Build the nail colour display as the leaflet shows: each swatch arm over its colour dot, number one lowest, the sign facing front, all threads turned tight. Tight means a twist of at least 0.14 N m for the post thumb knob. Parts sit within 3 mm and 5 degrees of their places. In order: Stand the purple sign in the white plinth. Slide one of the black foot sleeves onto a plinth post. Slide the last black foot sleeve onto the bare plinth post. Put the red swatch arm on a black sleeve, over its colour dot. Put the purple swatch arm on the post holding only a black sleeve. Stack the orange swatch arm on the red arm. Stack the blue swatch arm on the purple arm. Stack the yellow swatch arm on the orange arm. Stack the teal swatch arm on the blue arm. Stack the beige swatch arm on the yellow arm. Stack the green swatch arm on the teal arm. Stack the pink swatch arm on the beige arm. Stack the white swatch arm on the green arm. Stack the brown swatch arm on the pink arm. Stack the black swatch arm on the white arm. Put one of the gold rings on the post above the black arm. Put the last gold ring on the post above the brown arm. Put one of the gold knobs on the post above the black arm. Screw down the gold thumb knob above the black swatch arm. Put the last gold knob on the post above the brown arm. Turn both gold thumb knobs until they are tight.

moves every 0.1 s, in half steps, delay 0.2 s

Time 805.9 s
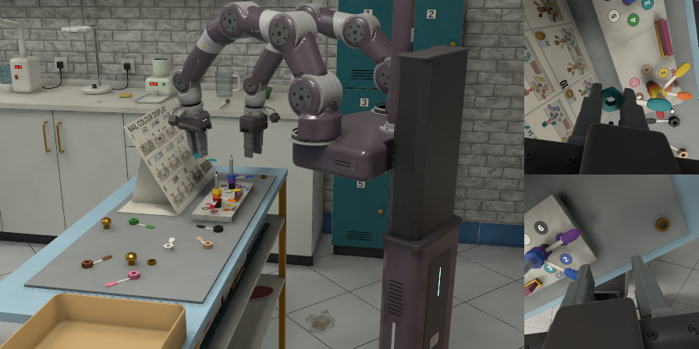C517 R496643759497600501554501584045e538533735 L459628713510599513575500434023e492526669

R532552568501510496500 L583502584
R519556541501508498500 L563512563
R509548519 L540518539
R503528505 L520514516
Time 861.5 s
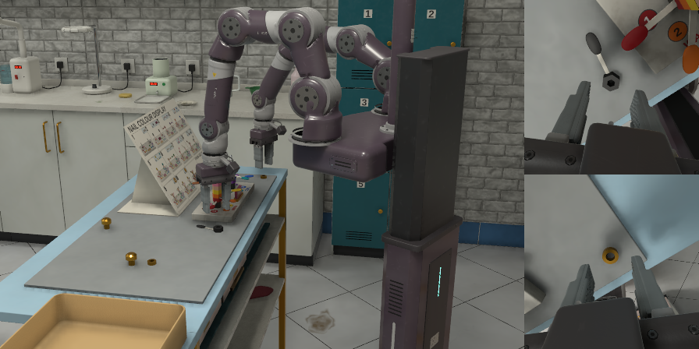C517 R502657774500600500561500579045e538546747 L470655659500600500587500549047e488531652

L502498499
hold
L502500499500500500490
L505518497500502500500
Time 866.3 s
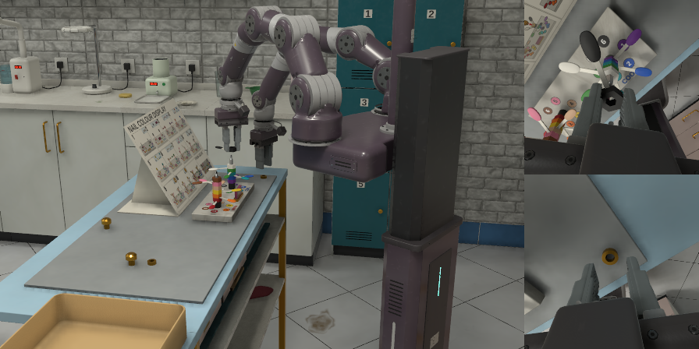C517 R502660774500600500561500579033e537549747 L477632731500600500595500532023e504531684

R501524498 L501524498
R501512498502500501482 L501524496
L503526497
L502524499
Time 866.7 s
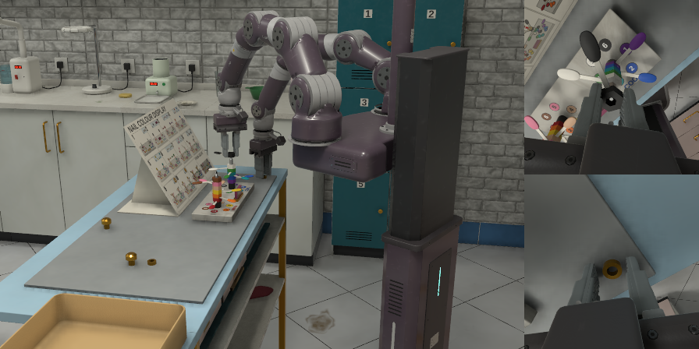C517 R502666774500600500561500579022e536554748 L476637731500600500595500532023e503534686

L501516498
R501502498500500500494
L501500498
hold
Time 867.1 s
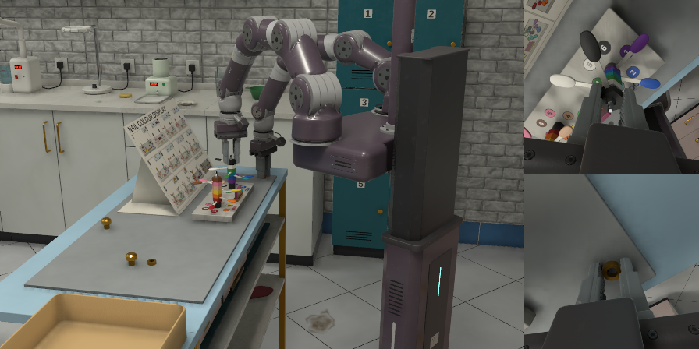C517 R502666774500600501561500579021e536554748 L476641731500600500595500532023e502536687

R501498498 L500498500500500500513
R500480494
R493460488500496500500 L501494498
R478442468500490500500 L502470494
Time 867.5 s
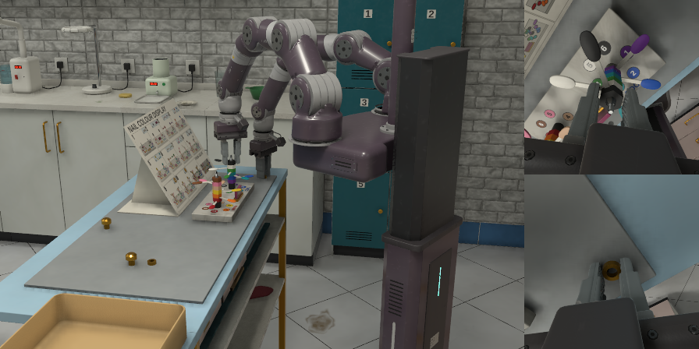C517 R502665774500600501561500579021e536552747 L476642732500600500595500532036e502537687

R462436447498484499500 L500446487502498501500
R451434433498480499500 L487444454500488500500
R445436427501476498500 L472458419500478500503
R444438423501476498500 L463476393500470500500
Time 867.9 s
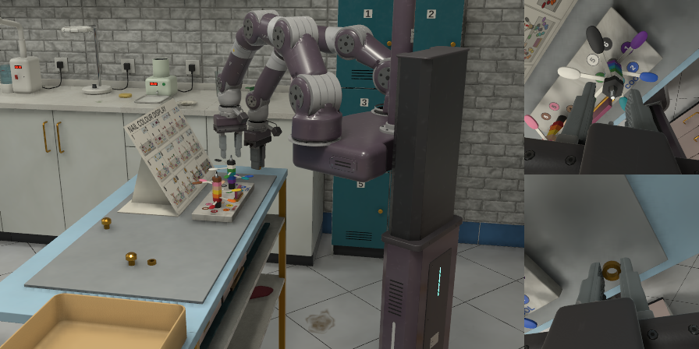C517 R495653765500600500552500585021e534543740 L475633728500600500594500535036e503529682

R445438421498476499500 L459490379500466500504
R449438420498474501500 L458500375498464499500
R455440420498474499500 L460500377498466499500
R466442419500476500500 L460502375498466499500
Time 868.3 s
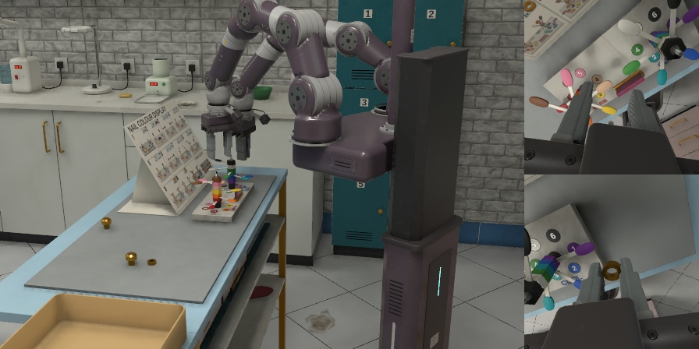C517 R483641749500600501536499593021e531536729 L467630704500600501583500555042e499521669

R477450424500480500500 L460502375498466499500
R487470440498484499500 L460506375498464499500
R493492460498490499500 L460512377498464501503
R499504483 L461520380496466501500
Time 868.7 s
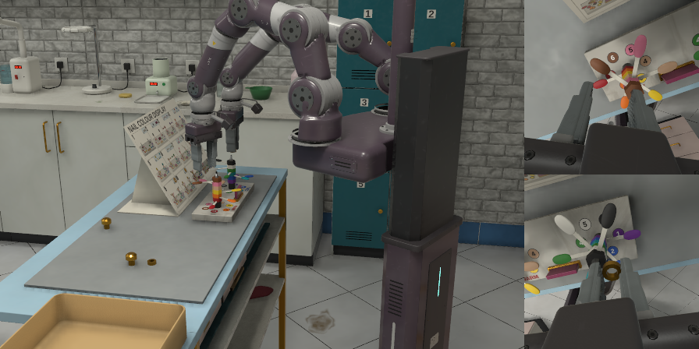C517 R478631733500600501522499598021e530530719 L459631679500600502567498574042e494518655

R501502496 L461526380496466501500
L461534380498466501500
L461538380498466501500
L461540380498468501500
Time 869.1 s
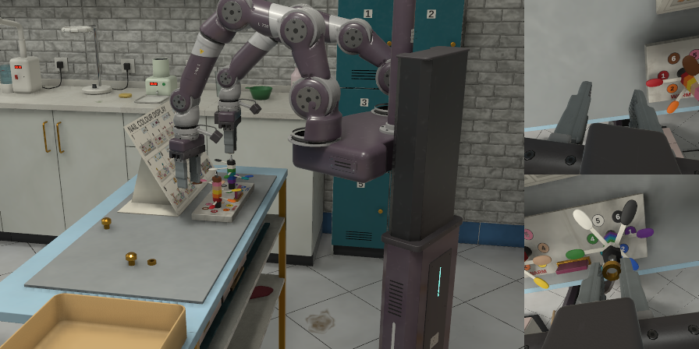C517 R477631731500600500520500598021e530530718 L450637654501600501547499588045e487520643

L462542382498468501500
L462542384498466501500
L462542382498466501500
L465540387498468501500
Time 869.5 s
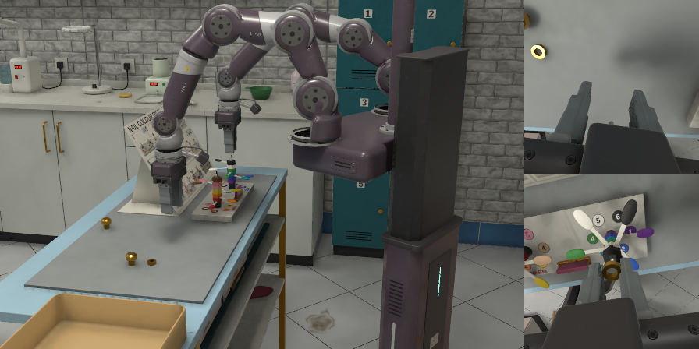C517 R477631731500600500520500598021e530530718 L442646630501600501525499597045e478528630

L469542397498472501500
L477542424498480501500
L489538455498488501500
L496522480498494501500
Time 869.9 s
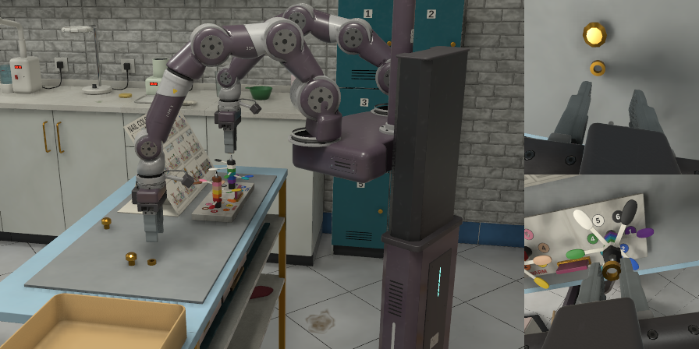C517 R477631731500600500520499598021e530530718 L435655610501600501506498600045e472538617

Re498500499 Le504516499
hold
hold
hold
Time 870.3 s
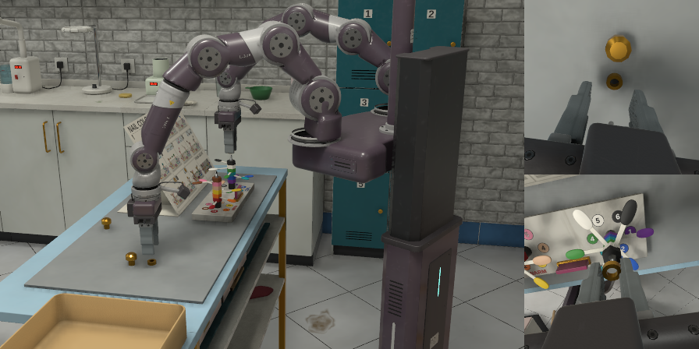C517 R477631731501600500520500598021e529530718 L434658607501600501503499600045e472542616

R500506500 L501518504499498502489
R499516502 L500536506
R501520502 L502542507
R504520501 L501536502
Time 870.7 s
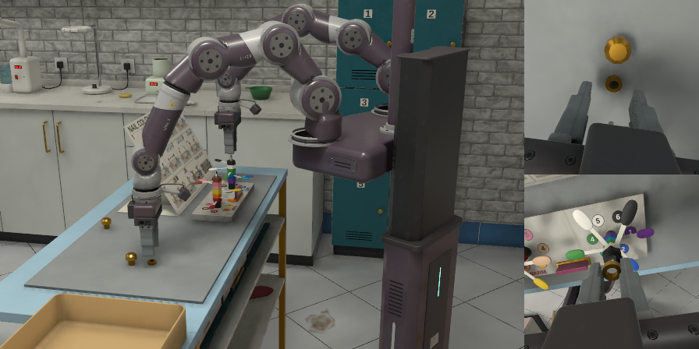C517 R477633731501600500520499598021e529531718 L434661608500600500502500600034e471545616

R504520499 L504524501
R504518499 L504512499
R502510499
L502498501
